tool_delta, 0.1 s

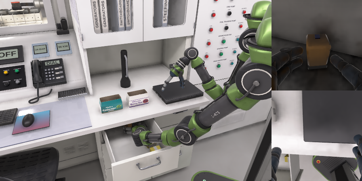R 224 606 1093, -13 99 7, 90 8 43, 126, tips 0 -75 146, 12 74 147, -12 74 147. L -59 877 1042, -54 38 75, 82 5 57, 49, tips 0 33 145, 12 -33 146, -12 -33 146. Camera 903, -1 50 87, 100 2 0

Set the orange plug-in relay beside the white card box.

R500500500t500500500i500500500m500500500 L502499507500500500491t500493499i500505499m500506499
